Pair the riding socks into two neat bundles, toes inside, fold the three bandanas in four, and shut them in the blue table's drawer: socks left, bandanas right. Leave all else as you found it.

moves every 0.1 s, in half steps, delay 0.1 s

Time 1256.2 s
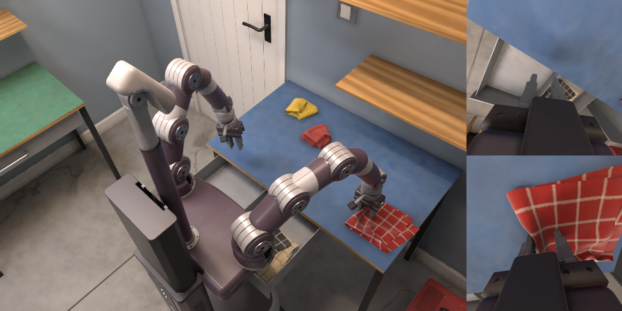C550 R595829444507600501571496429040e551720420 L474799510514599497593486466030e444683481

R505504493
R503506494500500500496
R505506493500500497500
R503504492500500497495
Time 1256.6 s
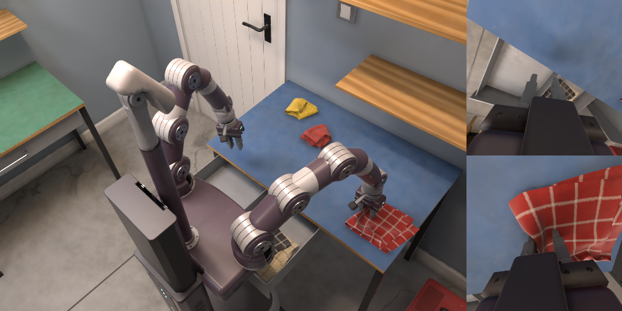C550 R596829444507600500571495429033e552720420 L474799510514599497593486466030e444683481

R503504492499500499500
R505504493499500499496
R505506493497500497500
R502506493497500497496
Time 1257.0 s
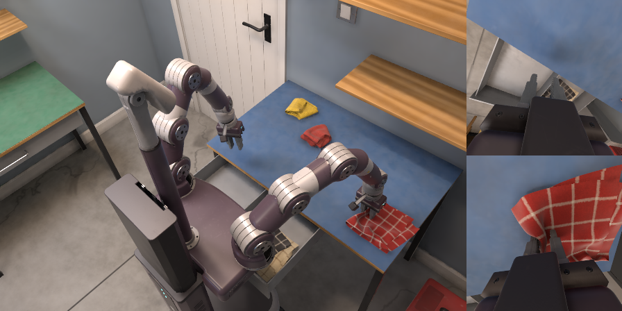C550 R597829443509600499570493429025e552720420 L474799510514599497593486466030e444683481

R503504492
R503504492497500497494
R505506490
R503504492497500497497
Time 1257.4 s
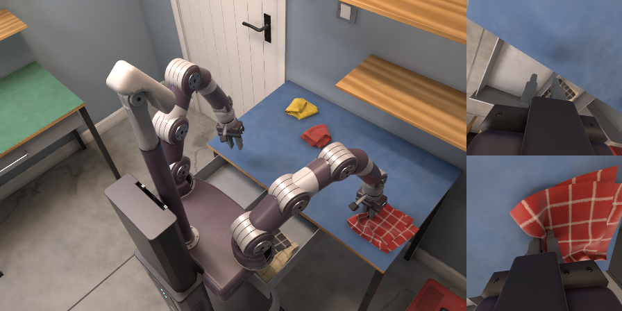C550 R597829442510599498570491429016e551720420 L475799510514599497593486466030e444683481

R503504492496500496500
R503504492495500494495
R503506492493500495500
R505504493494498497495
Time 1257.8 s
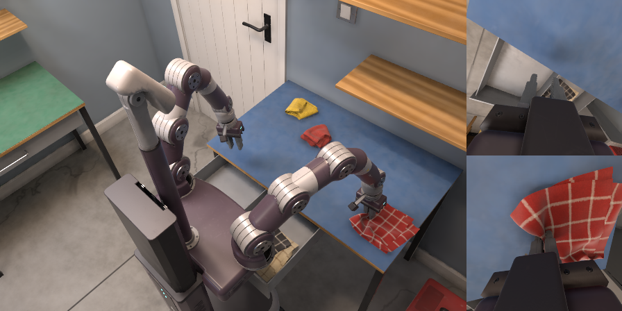C550 R598829441513599495570487429009e551720421 L474799511514599497593486466030e444683481

R505504493497498497495
hold
R502504496
hold
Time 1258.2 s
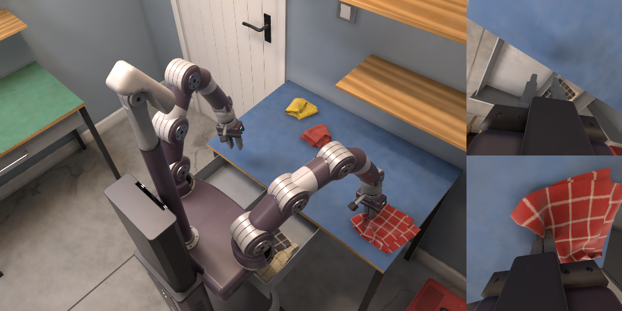C550 R598829441514599493570485430007e551720421 L474799510514599497593486466030e444683481

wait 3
R502502496
R502496496
R500492497
R499488499
R499486499
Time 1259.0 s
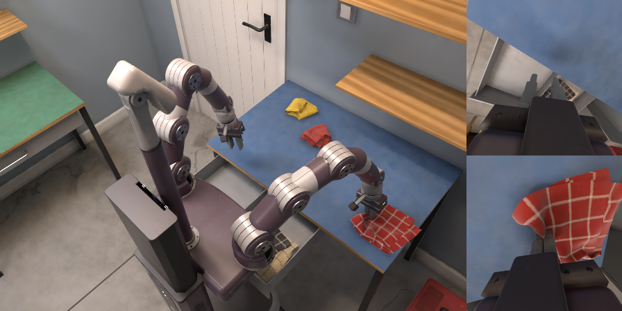C550 R598828441514599493570485430007e550719421 L475799510514599497593486466030e444683481

R500486500
R500486500
R499486499
R499488499
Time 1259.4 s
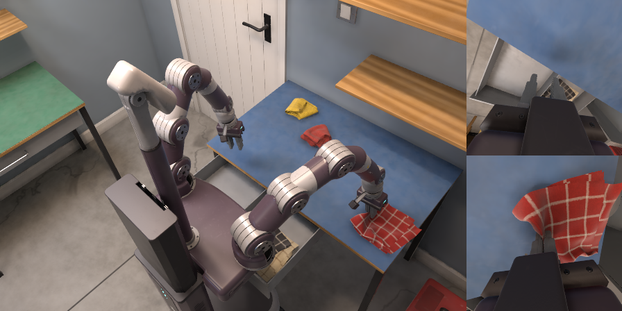C550 R598825441515599493570485430007e550717420 L475799510514599497593486466030e444683481

R499488499
R499486499
R499486499
R499488499
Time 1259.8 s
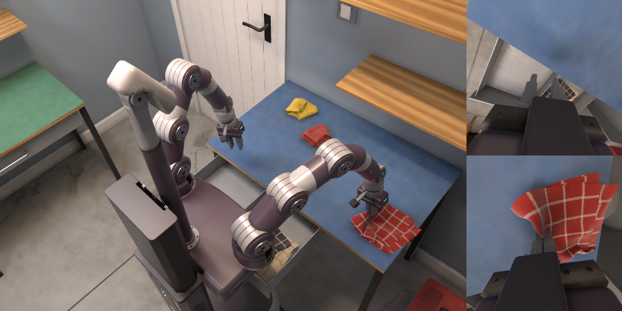C550 R598823441515599493570485430007e549715420 L475799510514599497593486466030e444683481

R500488497
R500486497
R500486497
R499488499
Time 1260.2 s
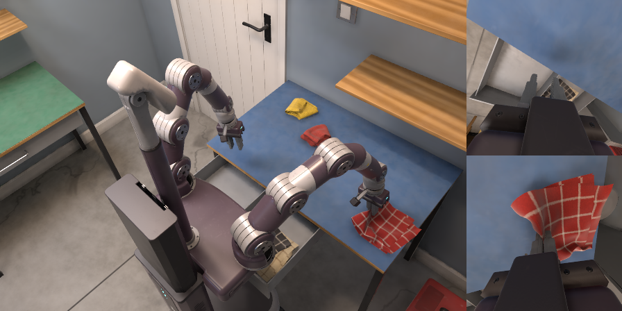C550 R599820440515599493570485430007e548713419 L475799510514599497593486466030e444683481

R499488499
R501486499
R501486499
R500486497
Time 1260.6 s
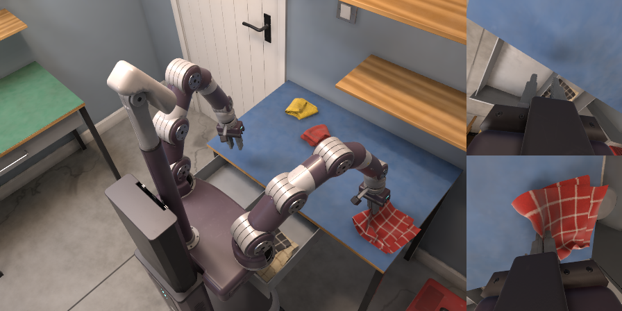C550 R599818440515599493570485430007e548712419 L475799510514599497593486466030e444683481

R500488497
R500488497
R500486497
R500486497
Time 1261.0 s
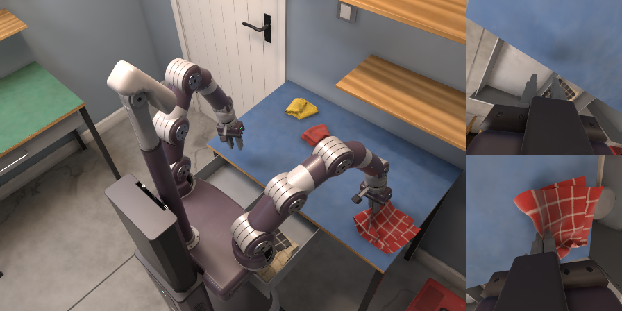C550 R599815440515599493570485430007e547711418 L475799510514599497593486466030e444683481

R500488497
R500488497
R502488496
R502488496
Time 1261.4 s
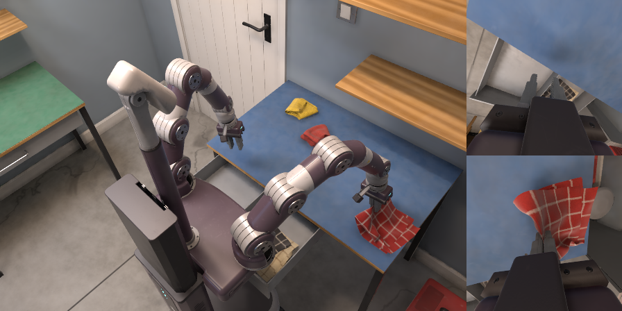C550 R600813439515599493570485430007e547709417 L475799510514599497593486466030e444683481

hold
R499496499
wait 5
R502490496
R506480492503500500500
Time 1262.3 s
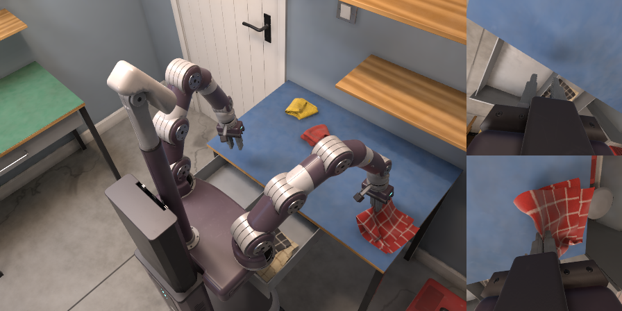C550 R600812439515599493570485430007e546709417 L475799510514599497593486466030e444683481

R509470489504500499500
R512464486506500497500
R511462485506500497500
R511462485504500499500
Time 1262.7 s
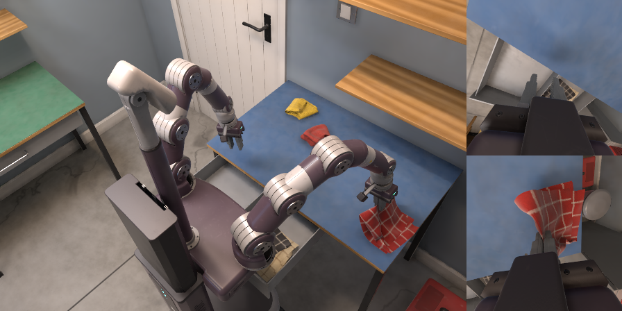C550 R603806436516599497570486430007e545705413 L475799510514599497593486466030e444683481

R512462486506500497500
R511462485506500497500
R509460483506500497500
R509460483506500497500
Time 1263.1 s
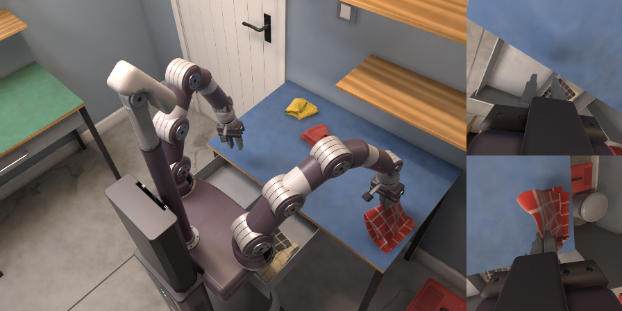C550 R605798433517598501570488429007e543700409 L475799510514599497593486466030e444683481

R508460482506500497500
R505460482506500497500
R501460483506500497500
R495462486506500500500
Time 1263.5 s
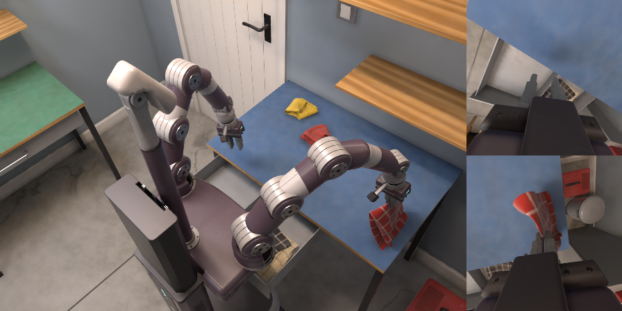C550 R607789430519598505569490429007e540696404 L475799510514599497593486466030e444683481

R489464488503500500500
R482470489
R473474492
R471476494
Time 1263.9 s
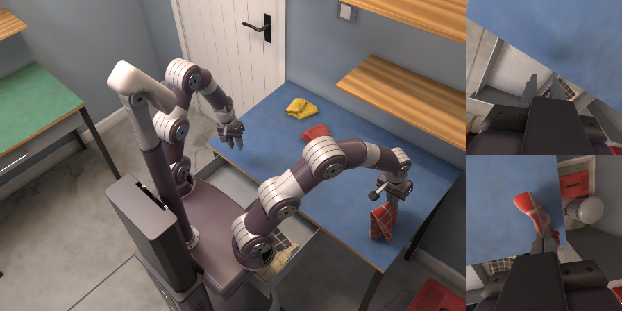C550 R605783427520598507569491429007e536691402 L475799510514599497593486466030e444683481

R475482496
R480488496
hold
hold
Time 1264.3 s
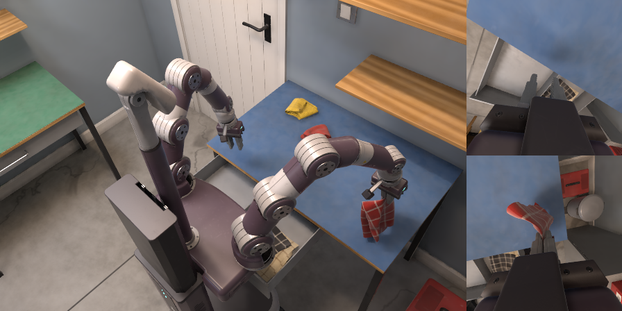C550 R600779426520598507569491429007e532689401 L475799510514599497593486466030e444683481

hold
hold
hold
hold
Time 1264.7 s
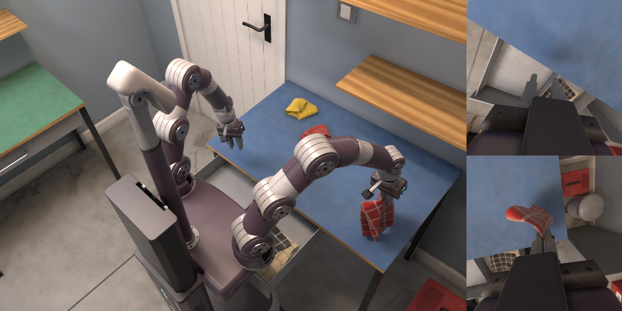C550 R600780426519598507569491429007e532689401 L475799510514599497593486466030e444683481

R497498500501500499500
hold
hold
hold
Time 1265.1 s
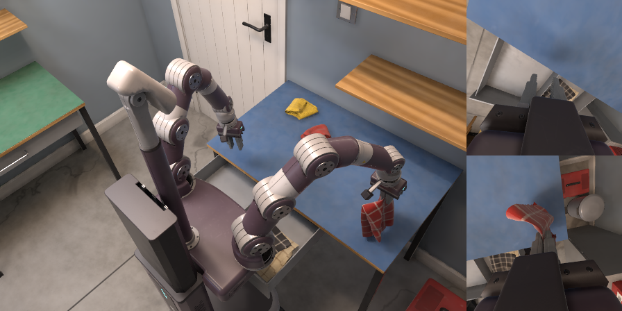C550 R600780426520598507569491429007e532689401 L475799510514599497593486466030e444683481

hold
hold
hold
hold
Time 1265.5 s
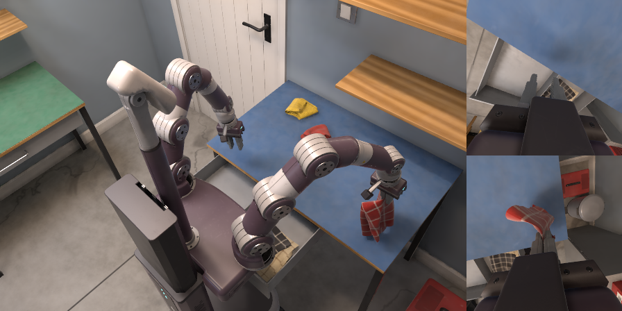C550 R600780426520598507569491429007e532689401 L475799510514599497593486466030e444683481

hold
hold
hold
hold
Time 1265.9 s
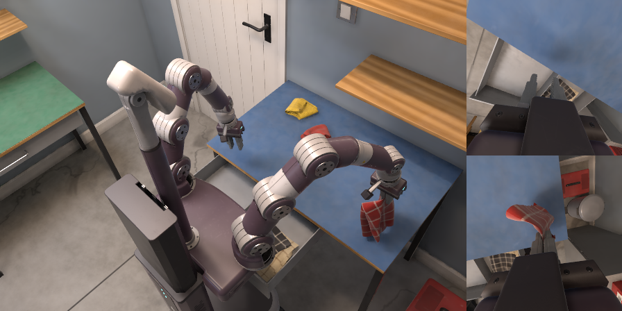C550 R600780426520598507569491429007e532689401 L475799510514599497593486466030e444683481

hold
hold
hold
hold
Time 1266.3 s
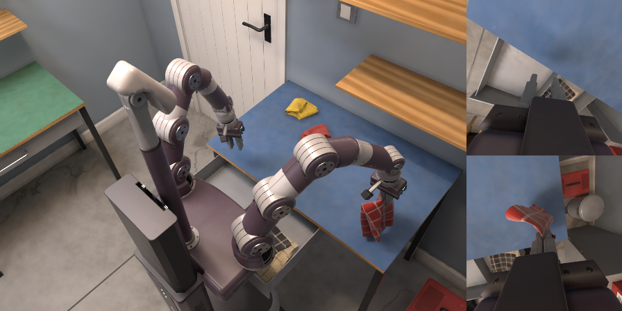C550 R600780426520598507569491429007e532689401 L475799510514599497593486466030e444683481

hold
hold
hold
hold
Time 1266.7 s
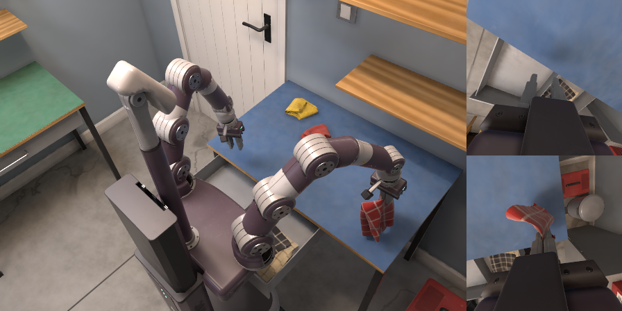C550 R600780426520598507569491429007e532689401 L475799510514599497593486466030e444683481

hold
hold
B499500500
B492503500
